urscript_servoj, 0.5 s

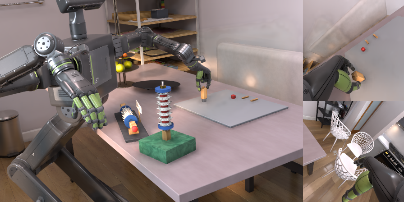R joints 92 112 -63 129 -95 84 -142, 298 -461 268, 0 0 -100, 94 -35 0, 96, tips 15 -12 123, 21 106 124, 4 106 125, -13 107 122, -28 104 102. L joints 95 88 -107 118 47 -81 95, 395 484 85, -1 -1 -100, -53 -85 1, 23, tips 16 -20 125, 15 -73 126, 7 -43 75, -10 -40 66, -22 -39 60. Torso joints 332. Base. Camera 816 -1284 604, -35 89 -30, 93 35 -8
servoj([1.6043, 1.9463, -1.0948, 2.2597, -1.6538, 1.4654, -2.4718]) # right
rq_move(0) # right
set_thumb([0.015, -0.012, 0.123]) # right
set_index([0.021, 0.106, 0.124]) # right
set_middle([0.004, 0.106, 0.125]) # right
set_ring([-0.013, 0.107, 0.122]) # right
set_little([-0.028, 0.104, 0.102]) # right
servoj([1.6557, 1.5328, -1.8640, 2.0653, 0.8266, -1.4115, 1.6621]) # left
rq_move(193) # left
set_thumb([0.016, -0.020, 0.125]) # left
set_index([0.015, -0.073, 0.126]) # left
set_middle([0.007, -0.043, 0.075]) # left
set_ring([-0.010, -0.040, 0.066]) # left
set_little([-0.022, -0.039, 0.060]) # left
set_torso([0.332])
set_base([0.000, 0.000, 0.0000])

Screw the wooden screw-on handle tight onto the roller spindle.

servoj([1.6350, 1.5296, -1.8756, 2.0584, 0.8078, -1.3839, 1.6769]) # left
rq_move(236) # left
set_thumb([0.016, -0.031, 0.125]) # left
set_index([0.015, -0.062, 0.126]) # left
set_ring([-0.010, -0.041, 0.066]) # left
set_little([-0.021, -0.040, 0.060]) # left
set_base([0.000, 0.000, 0.0001])
